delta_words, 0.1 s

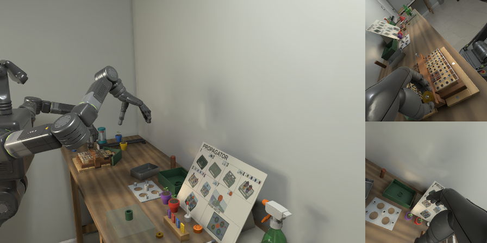R -211 330 1302, 0 100 0, 93 0 37, 96, tips 15 -12 123, 21 106 124, 4 106 125, -13 107 122, -28 104 102. L -584 629 1859, 0 100 0, -53 0 85, 19, tips 14 -28 124, 24 -62 125, 7 -63 126, -10 -43 56, -22 -42 51. Base. Camera 713, 0 25 97, 100 1 0

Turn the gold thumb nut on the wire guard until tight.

R right 1 tipaway 0t500500500 L right 2 up 1 away 1 cw 21 close 15t501481494i498509497m499511496r500500500l500500500 B500500500
